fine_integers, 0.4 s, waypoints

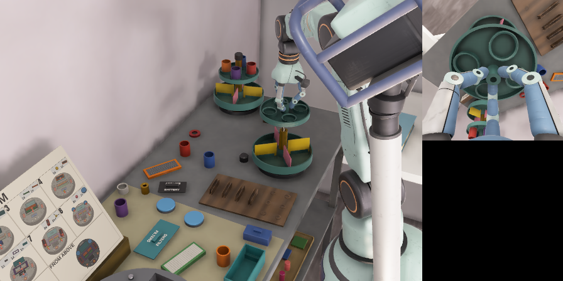R 250 -340 233, 0 1 -100, 96 29 0, 18, tips 0 -16 146, 16 9 146, -15 9 146. Base. Camera -8 947 1025, 30 -76 -58, -94 -35 -3
25044,-33968,23288,-18713,-25175,-78,1828,0,-1581,14644,1567,905,14640,-1509,888,14635,0,0,0

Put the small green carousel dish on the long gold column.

25043,-33968,22320,-18714,-25179,-75,329,0,-683,14232,423,247,14093,-395,209,14018,-3,-5,0
